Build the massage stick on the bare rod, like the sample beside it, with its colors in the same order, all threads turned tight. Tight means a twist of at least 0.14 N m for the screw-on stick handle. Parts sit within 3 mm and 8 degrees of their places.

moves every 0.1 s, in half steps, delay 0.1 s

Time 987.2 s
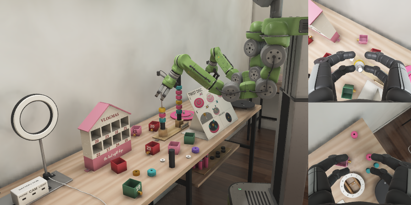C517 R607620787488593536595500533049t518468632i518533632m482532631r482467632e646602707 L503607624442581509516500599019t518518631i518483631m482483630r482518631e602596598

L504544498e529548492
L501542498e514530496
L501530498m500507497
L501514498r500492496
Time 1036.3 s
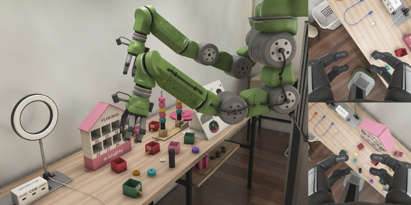C517 R469554528466594497492500600046t518469630i518531631m482531630r482469631e553536541 L473591448467594491473500596052t518534633i518467633m482466633r482534633e558572458

B509559489
B508557490
B508555491
B508554491
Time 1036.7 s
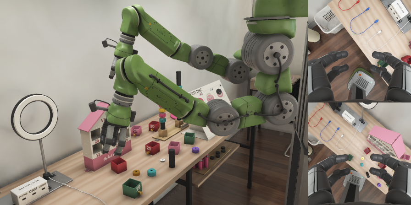C517 R458554510466594499495500600046t518469630i518531631m482531630r482469631e543536521 L460591430467594492476500597052t518534633i518467633m482466633r482534633e546572438

B507551491
B507548492
B506545492
B506542493
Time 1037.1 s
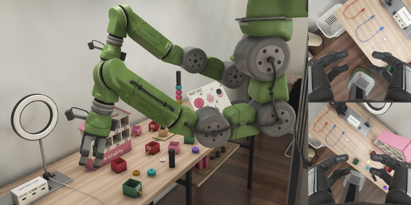C517 R449553494466594499498500600046t518469630i518531631m482531630r482469631e534536504 L449591414467594493478500598052t518534633i518467633m482466633r482534633e535572421

B505537493
B505534494
B505531495
B504527496
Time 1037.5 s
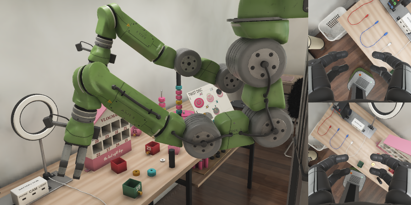C517 R443554485466594500499500600046t518469630i518531631m482531630r482469631e529536494 L441591405467594493480500598052t518534633i518467633m482466633r482534633e529572411

B503523496
B503519497
B502515497
B501510498
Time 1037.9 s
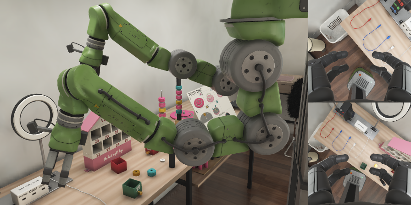C517 R438553477466594500501500600046t518469630i518531631m482531630r482469631e524536485 L435591397466594494481500598052t518534633i518467633m482466633r482534633e523572402

B501506499
hold
hold
hold
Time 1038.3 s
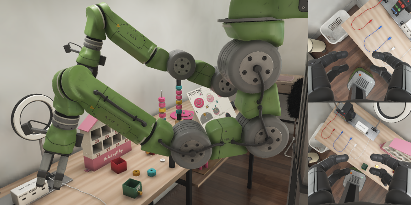C517 R437553475466594501501500600046t518469630i518531631m482531630r482469631e523536484 L434591395466594494482500598052t518534633i518467633m482466633r482534633e522572401

hold
hold
R517516512498508499500
R533536530495516496500
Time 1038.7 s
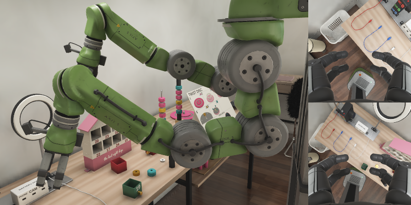C517 R437553476466594500501500600046t518469630i518531631m482531630r482469631e523536483 L434591396466594494482500598052t518534633i518467633m482466633r482534633e522572401

R548556550492524494500
R556568560492530494500
R562578567493534492500
R565580569492534490500
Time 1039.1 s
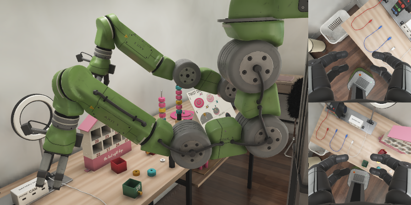C517 R445564484469595501517505598046t518469630i518531631m482531630r482469631e530547488 L434591395466594494482500598052t518534633i518467633m482466633r482534633e522572401

R565582571492534490500
R564582573493534490500
R564582577495534491500
R563580579495534491500
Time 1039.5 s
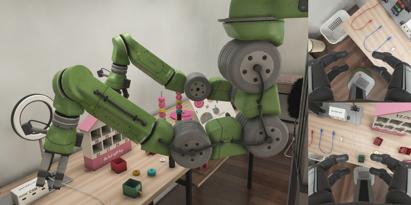C517 R460584501476597503545509589046t518469630i518531631m482531630r482469631e544564496 L434591395466594494482500598052t518534633i518467633m482466633r482534633e521572400

R561580578495532491500
R561580578497532492500
R560580580496532494500
R559578579496532494500
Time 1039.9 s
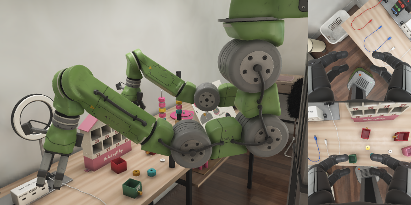C517 R473601518481598504565509575046t518469630i518531631m482531630r482469631e554576502 L434591396466594494482500598052t518534633i518467633m482466633r482534633e521572400

R560578580497534492500
R561576578499536493500
R562576576499538493500
R564580573499542493500
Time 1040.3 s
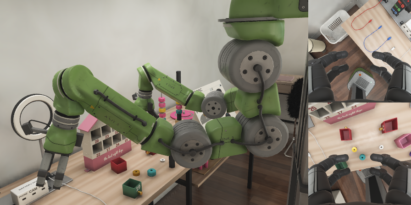C517 R486618535487599506583507556046t518469630i518531631m482531630r482469631e562584505 L434591396466594494482500598052t518534633i518467633m482466633r482534633e521572400

R565582569501548494500
R566582563503552493500
R561586554503550493500
R554588542502546495500
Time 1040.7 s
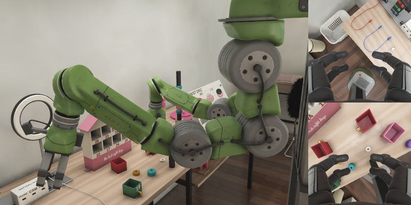C517 R500636550495600509597503523046t518469630i518531631m482531630r482469631e569592507 L434591396466594494482500598052t518534633i518467633m482466633r482534633e521572400

R538580528502534496500
R522566514503520499500
R511548505503508499500
R504530500
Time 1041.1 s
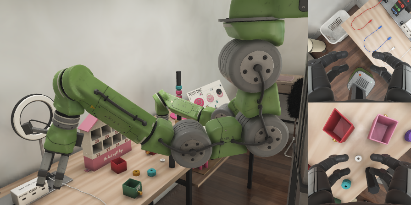C517 R507653555500599510600500501046t518469630i518531631m482531630r482469631e571597506 L434591396466594494482500598052t518534633i518467633m482466633r482534633e521572400

R500512500502500501500
hold
R503498499
R503498499500500500500
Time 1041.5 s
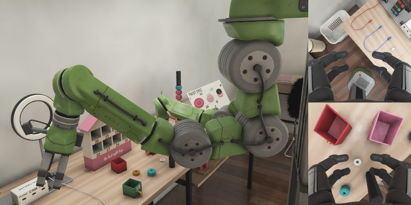C517 R507655555500599511600500501046t518469630i518531631m482531630r482469631e571597506 L434591396466594494482500598052t518534633i518467633m482466633r482534633e521572401

R500500500t500504500i500497500m500498500r500503500
R496512498t500505500i500495500m500495500r500505500
R493528497i500495500
R492540499t500501499i500498499m500498499r500502499
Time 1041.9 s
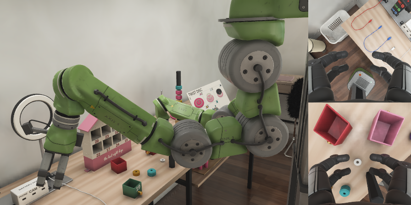C517 R506656555500599511600500501040t518472631i518529631m482529630r482472631e571597506 L434591396466594494482500598052t518534633i518467633m482466633r482534633e521572401

R494544499t500503499i500495498m500496499r500505498
R498538499t500498500i500499500m500500501r500501500
R503530499t500501500i500496500m500497500r500504500
R503518499t500500501i500501501m500500501r500499501
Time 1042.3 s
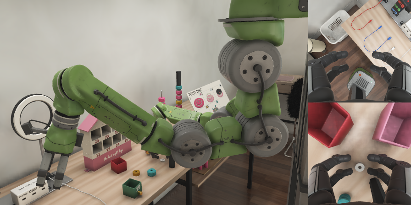C517 R505665555500599510600500501033t518475630i518524629m482525630r482476630e570599507 L434591396466594494482500598052t518534633i518467633m482466633r482534633e521572400

R503510499
hold
hold
Rm500501500r500499500
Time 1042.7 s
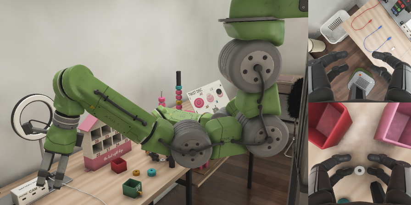C517 R505668555500599511600500501034t518475631i518525630m482525630r482475630e570599507 L434591396466594494482500598052t518534633i518467633m482466633r482534633e521572401

hold
R501502498
hold
Rm500501501r500499501
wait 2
Rt500505500i500495501m500496501r500504501
hold
Rt500504500i500495500m500495500r500505500
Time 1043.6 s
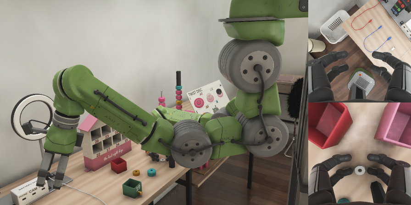C517 R505668555500599511600500501030t518477631i518523631m482524630r482477630e570599507 L434591396466594494482500598052t518534633i518467633m482466633r482534633e521572401

Rt500503500i500496499m500495500r500505500
R503502499m500496500
Rt500502500i500498500
Rt500499499i500498499m500498499r500502499
Rt500500498i500495498m500495498r500505498
Rt500502497i500493496m500492496r500508496
